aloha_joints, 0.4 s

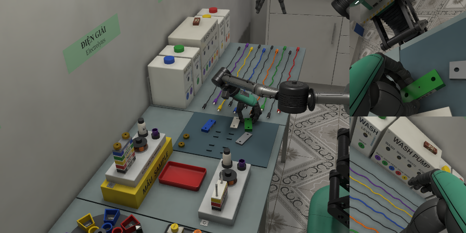R joints 130 62 -75 96 -93 97 -147, 518 -297 339, 0 0 -100, 100 0 0, 96, tips 15 -12 123, 21 106 124, 4 106 125, -13 107 122, -28 104 102. L joints 105 20 -103 54 127 -109 -130, 528 130 24, -3 2 -100, 97 22 -3, 27, tips 16 -25 124, 21 -67 126, 4 -67 125, -12 -61 122, -27 -63 109. Torso joints 184. Base. Camera 292 1412 929, 34 -76 -56, -93 -35 -8
[1.829, 0.342, -1.796, 0.949, 2.221, -1.909, -2.266, 0.28, 0.016, -0.025, 0.124, 0.021, -0.067, 0.126, 0.004, -0.067, 0.125, -0.012, -0.061, 0.122, -0.027, -0.063, 0.109, 2.265, 1.083, -1.316, 1.675, -1.630, 1.697, -2.562, 1.00, 0.015, -0.012, 0.123, 0.021, 0.106, 0.124, 0.004, 0.106, 0.125, -0.013, 0.107, 0.122, -0.028, 0.104, 0.102, 0.184, 0.000, 0.000, 0.000]

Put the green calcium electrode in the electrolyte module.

[1.836, 0.342, -1.791, 0.949, 2.223, -1.918, -2.261, 0.36, 0.016, -0.021, 0.124, 0.021, -0.073, 0.126, 0.004, -0.073, 0.125, -0.012, -0.069, 0.122, -0.027, -0.071, 0.109, 2.265, 1.083, -1.316, 1.675, -1.630, 1.697, -2.562, 1.00, 0.015, -0.012, 0.123, 0.021, 0.106, 0.124, 0.004, 0.106, 0.125, -0.013, 0.107, 0.122, -0.028, 0.104, 0.102, 0.184, 0.000, 0.000, 0.000]
